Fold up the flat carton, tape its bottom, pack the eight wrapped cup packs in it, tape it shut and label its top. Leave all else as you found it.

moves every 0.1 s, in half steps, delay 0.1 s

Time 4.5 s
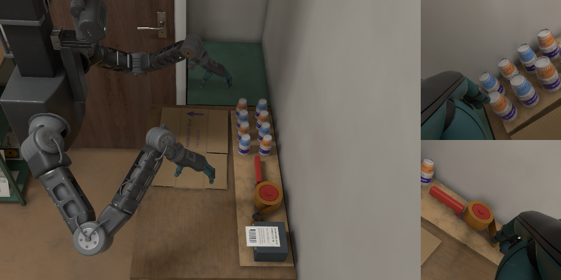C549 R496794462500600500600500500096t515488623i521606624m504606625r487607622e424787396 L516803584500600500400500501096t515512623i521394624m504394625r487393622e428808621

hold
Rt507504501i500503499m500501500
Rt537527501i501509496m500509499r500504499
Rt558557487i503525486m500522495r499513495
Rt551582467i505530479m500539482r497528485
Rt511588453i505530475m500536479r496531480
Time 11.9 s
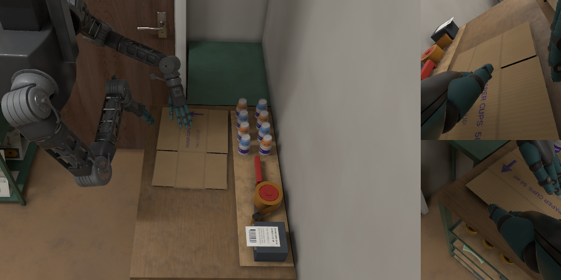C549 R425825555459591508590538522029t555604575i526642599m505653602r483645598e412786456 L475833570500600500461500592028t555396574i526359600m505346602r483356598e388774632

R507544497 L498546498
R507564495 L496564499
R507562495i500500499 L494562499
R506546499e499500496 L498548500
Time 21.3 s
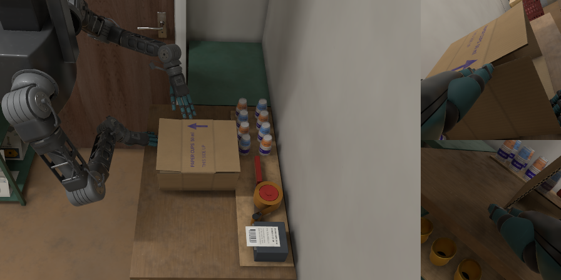C549 R440853536506600508597493522030t555604575i527644596m505654601r481644598e410785438 L477810562501599490455510589030t556396574i527357597m505346601r483358601e391771636

R513482469498490502500 L495490564
R506468458498490500500r501500500 L498488554
R472468459m498491508r500501499 L499484546
R436470464499498504500m499502498e482490457 L497478546
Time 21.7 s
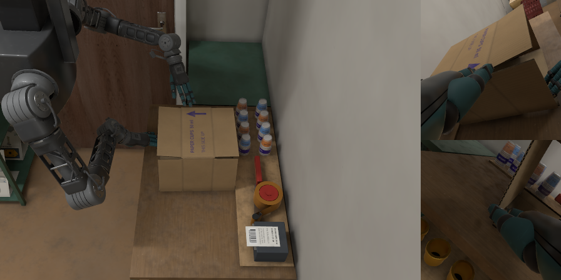C549 R441849532507599507596491527024t555604575i527644596m505642614r482643599e411783432 L477808576501599489455510589029t556396574i527357597m504347602r483358601e387764642

R422464454499498508500m500511489r500501499e477486448 L497476550
R433456434499500510500m500513488e480476432 L498482554500502500500
R450450414499500510500m500508492e480462414 L499496564
R465446406501500510500m500504495e482448404 L497508576502500500500
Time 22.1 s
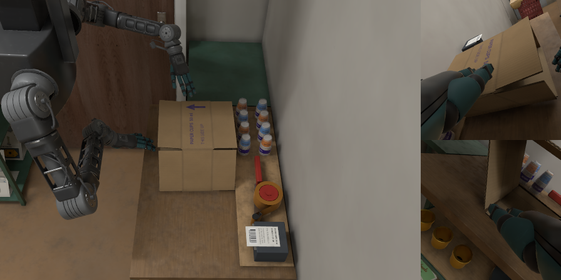C549 R427842522503600507596495528028t555604575i527644596m504649607r482644598e407780421 L477804586501599489455510589029t556396574i527357597m504347601r483358601e385759647

R476442402499500510500e482434400 L496512584508500501500
R484452419499500510500 L496510570512500502500
R492474456 L498506538
hold
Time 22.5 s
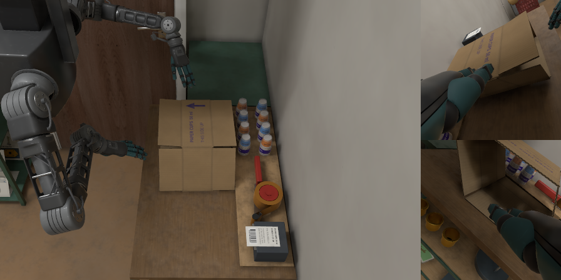C549 R421830503497600507596501528030t555604575i527644596m504653602r482644597e403768402 L476805602500600493455506589029t556396574i527357597m504347601r483358601e381754650

L502500502
R500500500
L500500500
Lt502501501i499501502m500500501
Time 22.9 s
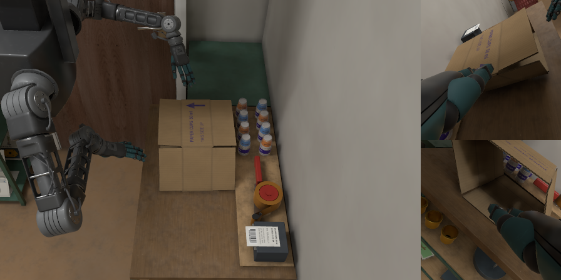C549 R421830502496600507596502528030t555604575i527644596m504653602r482644597e402766401 L476806603500600495455505589029t556396574i527357597m504347601r483358601e381754650

Lt517516510i498508509m500505506
Lt522544528i496520518m500519515r501507506
Lt504573543i495529522m500530519r503517513
Lt462590542i496528518m500536516r504530518
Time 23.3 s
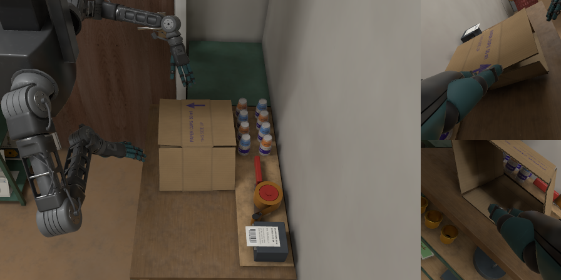C549 R420830502496600507596502528030t555604575i527644596m504653602r482644597e402766401 L476806603500600495455505589036t571411584i525365606m504353608r483359603e381754650

Lt445575524m500524509r504527513
Lt456546506i499510504m500517504
Lt475522497r501507502
hold
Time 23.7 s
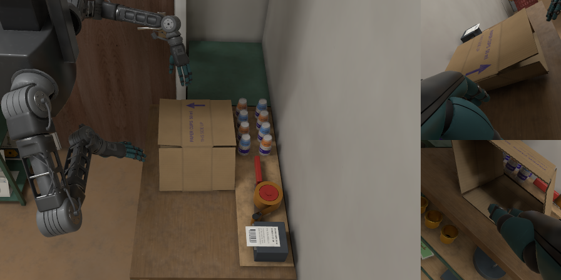C549 R420830502496600507596502528030t555604575i527644596m504653602r482644597e402766401 L476806603500600495455505589096t527503625i521393624m504389625r488391621e381754650

Lt494504499
Lt496501499
Rt504498500i499499501 Lt498500500
Rt524479509i498496504m500497503r500500501
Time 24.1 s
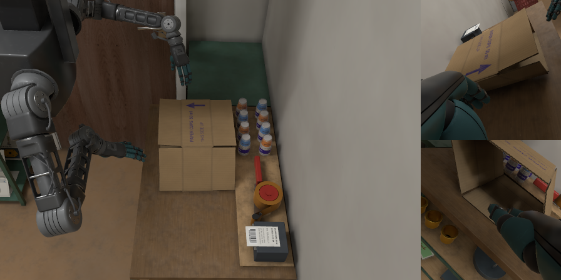C549 R420830502496600507596502528030t555604575i527644596m504653602r482644597e402766401 L476806603500600495455505589096t516512623i521394624m504393625r488393621e381754650

Rt529447525i496491507m500492505r502496503
Rt509414538i495488509m500482506r503494504
Rt466398532i496490506m500482503r504489505
Rt435410510m500490500r503493502
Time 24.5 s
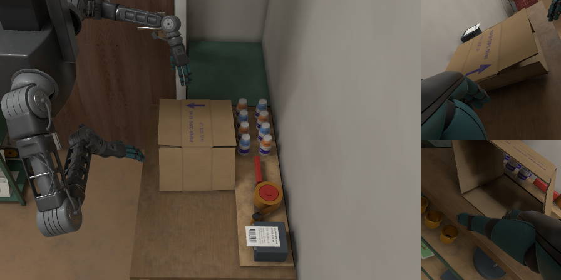C549 R420830502496600507596502528068t583557599i523635603m504644608r484641601e402766401 L476806603500600495455505589096t516512623i521394624m504393625r488393621e381754650

Rt443444495i499498501m500495499
Rt467472489r501497501
Rt488490493
Rt496496496
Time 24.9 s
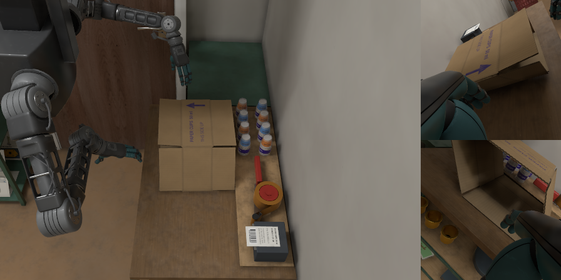C549 R420830502496600507596502528096t519468611i521630607m504631608r487633603e402766401 L476806603500600495455505589096t516512623i521394624m504393625r488393621e381754650

hold
R523494483493500505500t500507506i500488510m500488510r500488510 L503504496496500501500t499489501i500517502m500512500r500512500
R562484452482502514500t500512509r500487510 L505512491487502504500
R596474425474502523500t500512509i500488510m500488510r500487510 L510516485483502506500t500486501i500515501m500512500r500512500
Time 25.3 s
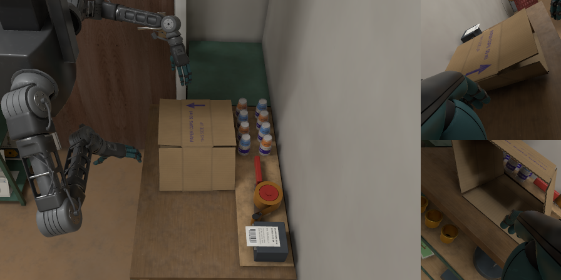C549 R421829501494600506596504528096t515465608i521628609m504629610r487629606e403766400 L476806603500600494455505589096t515510624i521398625m504396625r488395622e382754650

R607470417472502528500t500508506i500488508m500488508r500487508e552436473 L510518485481502507500t500488500i500510500m500512500r500512500
R607474419477502535500t500505503i500488508m500488508r500488507e552436479 L510520487481502507500t500488500i500509500m500512500r500512500
R612476425486504542500t500503502i500487507m500487506r500488505e547440485 L510520487481502507500t500490500i500503500m500511500r500511500
R613480432501506551500t500503502i500487504m500487503r500489503e538448487 L510520485481504507500t500496500i500503500m499505500r500505500
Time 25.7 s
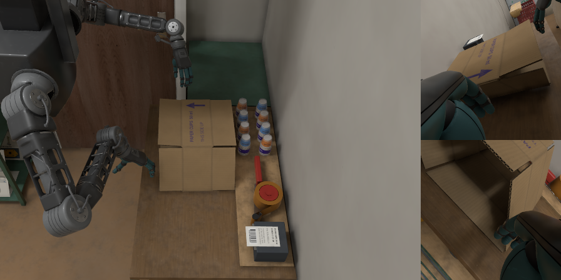C549 R441824484476596489593526524096t515478618i521611621m504612623r487611619e412754395 L478809600495598481456515589063t515493624i521416626m505413625r488413622e385759646

R609482443518508555500t500505503i500488502m500487501r500490501 L508520485481502507500t500501500i500500499m499500500r500503500
R597486458535510552500t500509504i500489500m500489500r500487500 L508520485481502507500t500495500i500505500m500501500
R581488471546510543500t500514505m500489500r500488500 L508520487481502507500t500498500i500501500m500502500
R567492482554512534500t500513503i500492499m500489499r500488500 L510522485481502507500t500492500i500504500m500503500
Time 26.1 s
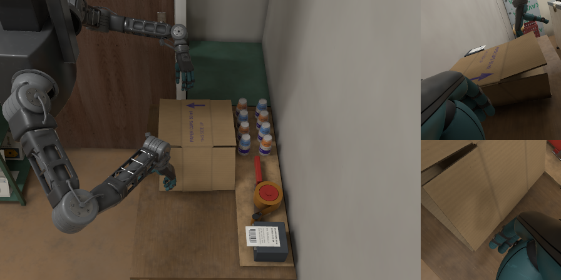C549 R462820472443582499580555524096t515484621i521594626m504596626r487597622e419746394 L479813596489594468457524587055t515489625i521419625m504417625r488419622e389765642

R560496489557512526500t500510502i500489500m500488500r500488500 L510522485481502507500t500501500i500499500m500501500
R556500492560514519500t500512500i500490500m500495500r500495500 L508520485481502507500t500501500
R549502497563516511500t500511500i500495500m500495500r500495500 L508520487481504507500
R543504498562518507500t500510500i500498500r500498500 L508520487481504507500
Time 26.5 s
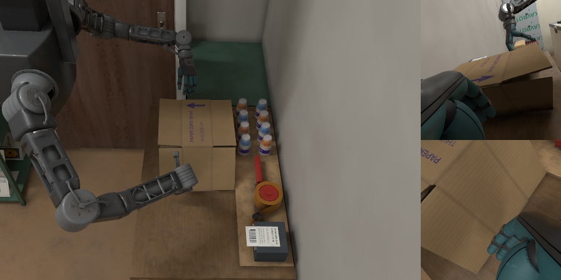C549 R475818471430563533571557541069t515499625i521583625m504583625r487583622e419749396 L481817593483588456457534584050t515485625i521421625m504420625r488419622e394770636

R540508502560520503500t500506500m500499500 L510520485481502507500
R538514505561524499500t500507500i500494500m500497500 L510522485481502507500
R533522511558528492500t500503500i500499500m500499500 L508522485481502507500
R526528514556532488500t500501500 L508522485481502507500
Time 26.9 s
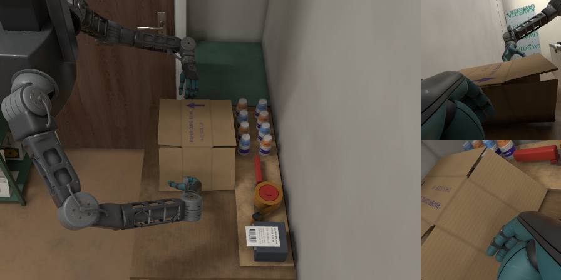C549 R484818472436540566577538551056t515509625i521580625m504581625r487581622e417759401 L483821589478580444457543579051t515486625i521420626m504420625r488419622e400773630

R524532518554534488500t500502500 L508520485481502507500
R521534519552534487500 L510520485481502507500
R525534520551536485500 L510522485481504507500
R518528515540528488500e496552586 L508516489485502506500
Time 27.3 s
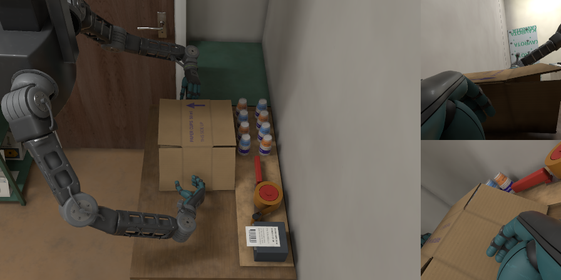C549 R490823476457515589590512542053t515512625i521580625m504580625r487581622e412772413 L484825586473570434455551573051t515486625i521420626m504420625r488419622e407775624

R509516509521514495500 L505508495
R501504504506504499500 L500502500498500502500
hold
hold
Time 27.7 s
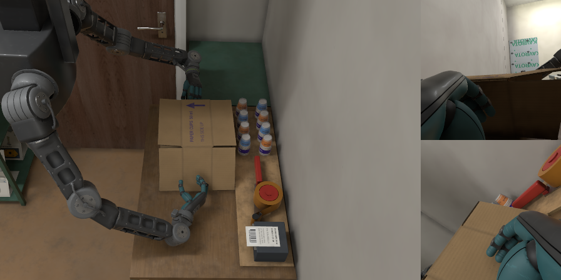C549 R493827478469500595595500531052t515513625i521580625m504580625r487581622e412779425 L485827584470565430454555570051t515486625i521420626m504420625r488419622e412775620

hold
R500500502 L498500502
R499500506500498500500 L493500505 B501500497
R496500512 L488500510500498500500 B503500494
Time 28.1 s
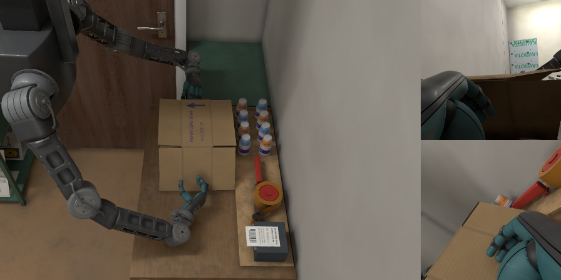C549 R494826478469500595595500531052t515513625i521580625m504580625r487581622e412779424 L485827584470564430454555570051t515486625i521420626m504420625r488419622e412775620

R495500518500496500500 L482500516500496500500 B505500491
R495500521500494500500 L477500519500494500500 B507500488
R494498525500494500500 L470500524502494500500 B508500485
R494500529500494500500 L466500527500492500500 B509501483
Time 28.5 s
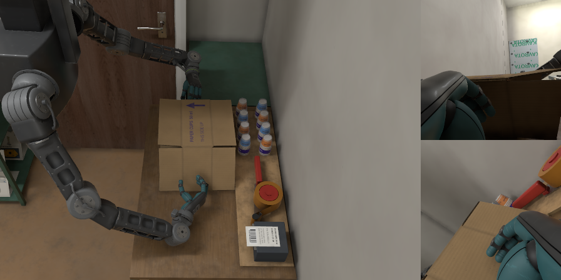C549 R493826478469500595595500531052t515513625i521580625m504580625r487581622e412780424 L485827584470564430454555570051t515486625i521420626m504420625r488419622e411776621

R491500533500492500500 L459500530500492500500 B509501481
R491500537500490500500 L455500534500492500500 B510500479
R491500537500490500500 L455498532500492500500 B511500477
R491500535500490500500 L453500532500490500500 B513502476
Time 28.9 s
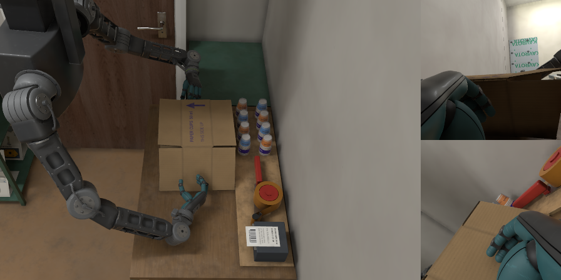C549 R493826478469500595595500531052t515513625i521580625m504580625r487581622e411780424 L485827585470565430454554570051t515486625i521420626m504420625r488419622e410777624

R490500541500490500500 L452500537500490500500 B513502475
R488500543500490500500 L452498539500490500500e441488528 B513501476
R489500535500490500500 L451500531500490500500e444486526 B512502476
R489500535500490500500 L451500529500492500500e444486524 B511502477
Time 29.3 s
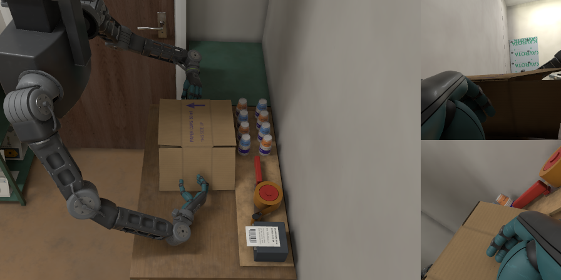C549 R494826478469500595595500531052t515513625i521580625m504580625r487581622e411781425 L485827585470565430454555570051t515486625i521420626m504420625r488419622e410775628

R490500539500492500500 L455500534500492500500 B511502478
R491500531500492500500 L458500526498492500500 B510502479
R492500525500492500500 L462500523500492500500 B509502481
R494498525500494500500 L468498524500494500500 B508502483
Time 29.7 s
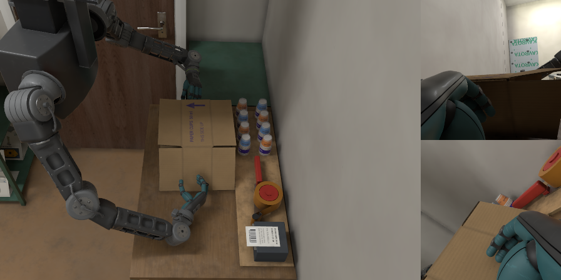C549 R494826478469500595595500531052t515513625i521580625m504580625r487581622e410781425 L485827584470565430454555570051t515486625i521420626m504420625r488419622e411773631

R495498520500496500500 L473500518500496500500 B507502486
R496500516500496500500 L478500515500496500500 B506501489
R496500512500496500500 L485500508 B504501492
R497500506 L489502504500498500500
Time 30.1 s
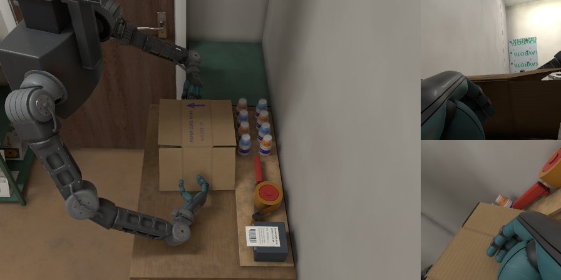C549 R494826478469500595595500531052t515513625i521580625m504580625r487581622e410782426 L485826584470565430454555570051t515486625i521420626m504420625r488419622e412771632

R497502504 L495500503 B501500498
R496502501 L493500503 B501500498
R496500501500498500500 L490500503 B502501495
R496498512500496500500e505496497 L484500510500498500500 B504501492
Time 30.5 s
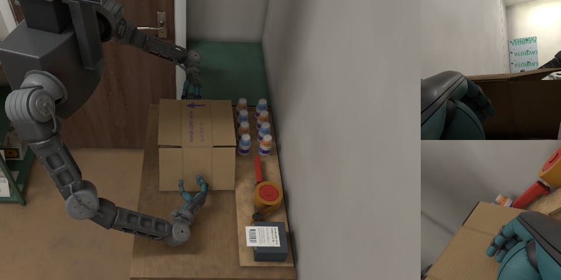C549 R493826478469500595595500531052t515513625i521580625m504580625r487581622e410782426 L485827584470565430454555570051t515486625i521420626m504420625r488419622e412771632

R495500518500496500500 L480500515500494500500 B505501489
R498500516500496500500 L476500515500494500500 B506502487
R495500523500494500500 L469500520500494500500 B507503484
R492500529500492500500 L464500525500494500500e464484511 B509503482
